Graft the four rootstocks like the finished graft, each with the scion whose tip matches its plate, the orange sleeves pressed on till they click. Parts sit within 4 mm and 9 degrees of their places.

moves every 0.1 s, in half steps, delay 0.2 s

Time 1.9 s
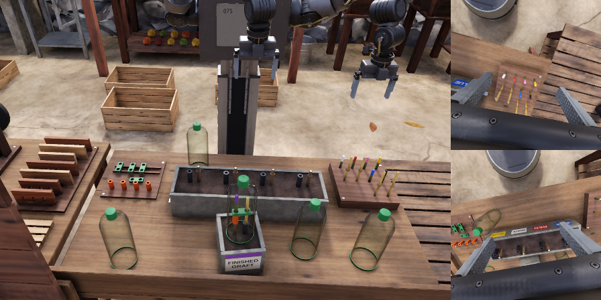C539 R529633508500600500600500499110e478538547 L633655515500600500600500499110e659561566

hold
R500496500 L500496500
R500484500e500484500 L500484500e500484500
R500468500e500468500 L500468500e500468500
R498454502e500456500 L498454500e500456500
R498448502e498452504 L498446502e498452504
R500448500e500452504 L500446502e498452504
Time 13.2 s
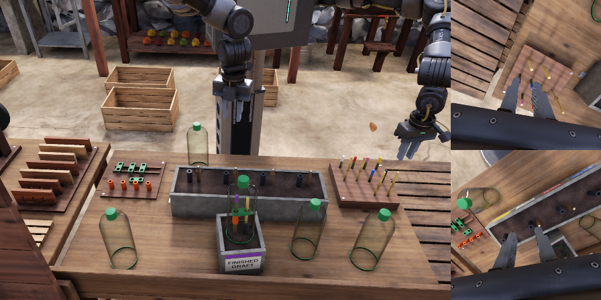C539 R505653470500600500593500464031e455548460 L648679457499600500401499487023e661578509

R406566501500526502500e400586511 L496518490500520500500
R408566501500526502500e400586523 L500514496500514500500
R408566501498526500500e400580537 L500508498498508500500
R406568499498528500500e402568547
R406566499500528500500e408566555
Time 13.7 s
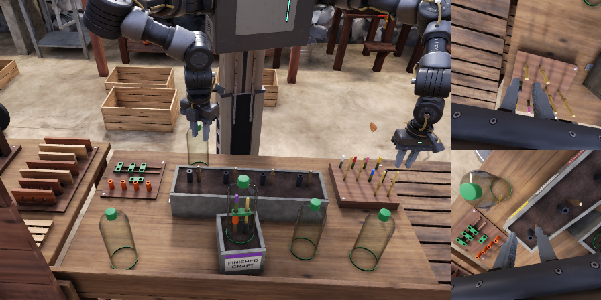C539 R480671470500600500582500442031e427571464 L647684455500600500400500505023e658582506

R406568499500526500500
R406568499500526500500
R408568499500528500500
R412570501500528500500
R418572499498526502500
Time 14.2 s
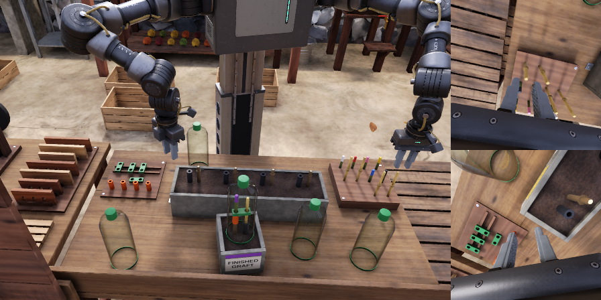C539 R455689469500600501565500424031e405586480 L646683455500600500400500505023e659582507

R424570499498524502500
R440564499498520500500
R460554500500516500500
R480540500500510500500
R492524500500506500500
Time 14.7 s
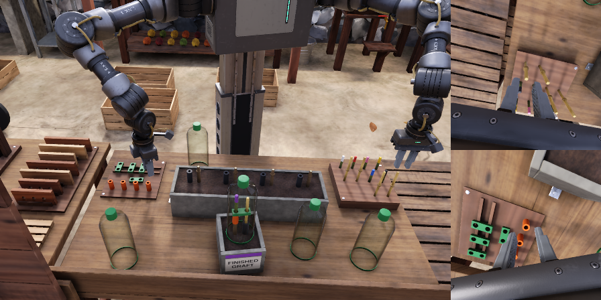C539 R437707469500600500548501412031e399593488 L646683455500600500400500505023e659582507

R498512500
hold
hold
hold
R502508500
R504516498498502500500
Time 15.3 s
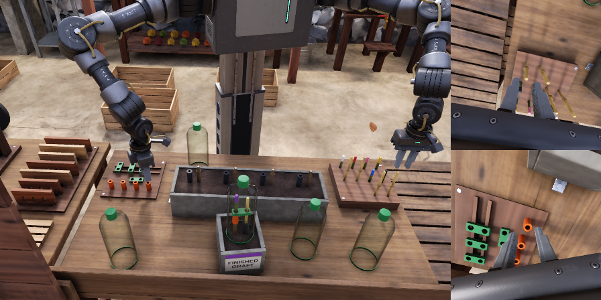C539 R436710469500600501545501411031e399595488 L646683455500600500400500505023e659582507

R504530496
R504538496
R502540498
R502538500
R500528502
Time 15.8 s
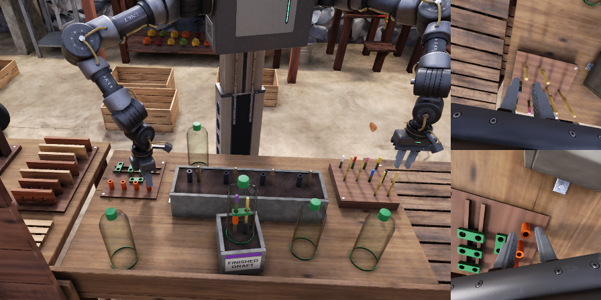C539 R437718468500600500545500411031e402600486 L646684455500600500400500505023e659582507

R500518502
R500508500
hold
hold
R500500500500500500469
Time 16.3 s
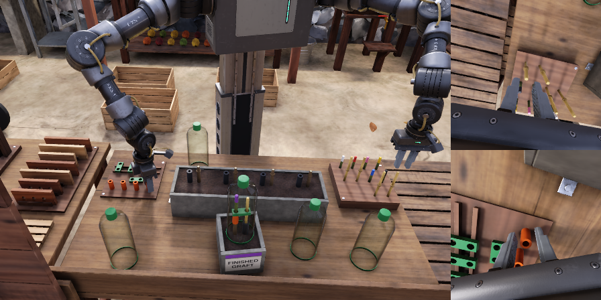C539 R437723468500600500545500411031e404603485 L646683455500600500400500505023e659582507

hold
hold
hold
hold
hold
R500496500
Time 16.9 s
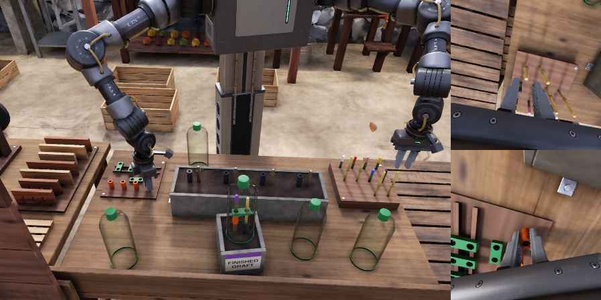C539 R437723468500600500545500411015e404603485 L646683455500600500400500505023e659582507

R500486500
R500472500
R502446500e482466512
R504424500500502500500e476452516
R518410498500506500500e480450512
R536406496500512500500e492458502
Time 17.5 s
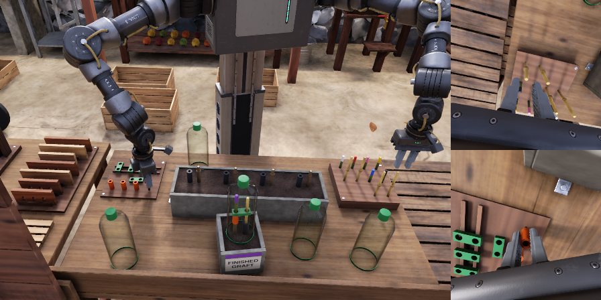C539 R437714468500600499545499411015e400596487 L646683455500600500400500505023e658582507

R560410493502520500500e510462480
R580420489502526500500
R592434487502528502500
R602444485500528502500
R606452485500530500500
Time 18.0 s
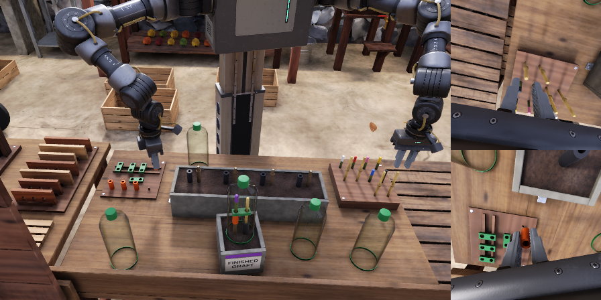C539 R451692467500600499530499404015e405587481 L646683455500600500400500505023e658582507

R606456487500530500500
R608460487502530500500e597476433 Le500500500
R608466487502530500500e603476437
R610470485500530500500e602480445
R612472485500530500500e604484455
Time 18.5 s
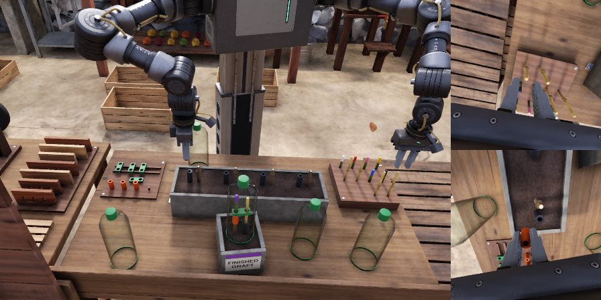C539 R479680463500600500503500400015e429581463 L646683455500600500400500505023e658582507

R614470485500530498500e606482463 L500500500500502500500
R612474485500528500500
R612476485500528500500
R612478485500530500500
R612480485498530498500e614472493
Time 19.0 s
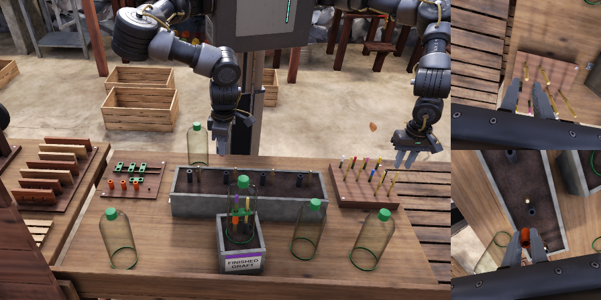C539 R509673459499600500477500403015e457578454 L647684455500600500400500506023e659582507

R614482485498530498500e616470499
R612486485500528500500
R614488485500528500500
R614492485500530500500
R612496485498530498500e614492527
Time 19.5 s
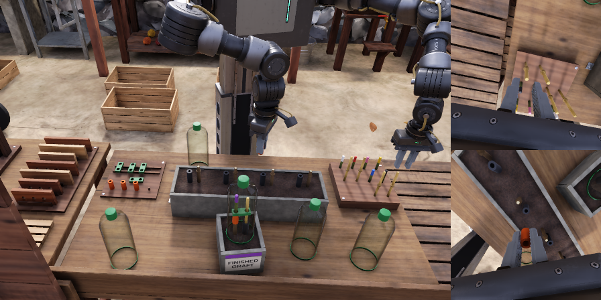C539 R538668456499600501452500413015e487574454 L647684455500600500400500506023e658582507

R608506487498528498500e610492533
R602512487498526498500e604510537
R582522489500522500500e584532533
R556528490500516500500
R530530494500512500500 L498500500
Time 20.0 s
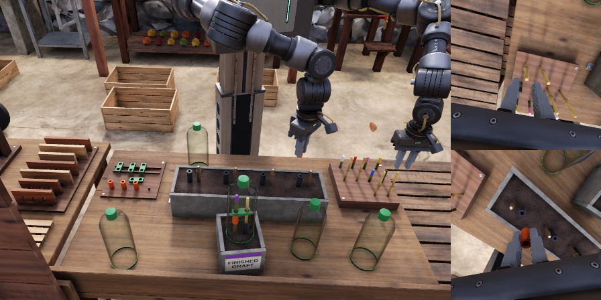C539 R567669452500600501431500428015e514576462 L647684455500600500400500506023e658582507

R510522496498508498500
R500514500
hold
hold
hold
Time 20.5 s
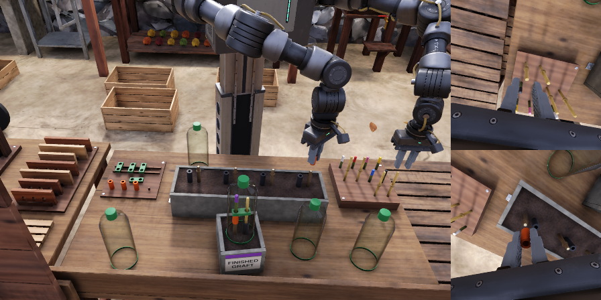C539 R573675451500600500425500434015e518581465 L647684455500600500400500506023e658582507

R502508500
R502518500
R500524502500500502500
R500526502
R502524500
